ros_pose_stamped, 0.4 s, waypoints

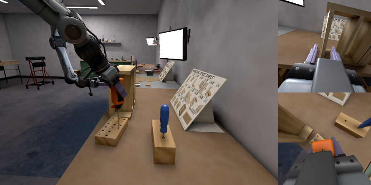R 484 -266 1066, 47 32 -82, 57 -82 0, 46. L 367 204 998, 99 -14 -1, -14 -99 0, 45. Base. Camera 519 -817 1227, 8 96 -28, 100 -8 2
right_pose: {position: {x: 0.4841, y: -0.2664, z: 1.0657}, orientation: {x: -0.910, y: -0.288, z: -0.284, w: 0.088}}
right_gripper: {position: 0.0460}
left_pose: {position: {x: 0.3672, y: 0.2042, z: 0.9979}, orientation: {x: 0.708, y: -0.050, z: 0.703, w: 0.049}}
left_gripper: {position: 0.0451}
base: {forward: 0.0000, left: 0.0000, turn_left: 0.000}

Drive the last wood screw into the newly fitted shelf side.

right_pose: {position: {x: 0.4834, y: -0.2675, z: 1.0597}, orientation: {x: -0.911, y: -0.288, z: -0.283, w: 0.086}}
right_gripper: {position: 0.0360}
left_pose: {position: {x: 0.3671, y: 0.2040, z: 0.9977}, orientation: {x: 0.708, y: -0.050, z: 0.703, w: 0.049}}
base: {forward: 0.0002, left: -0.0001, turn_left: 0.000}
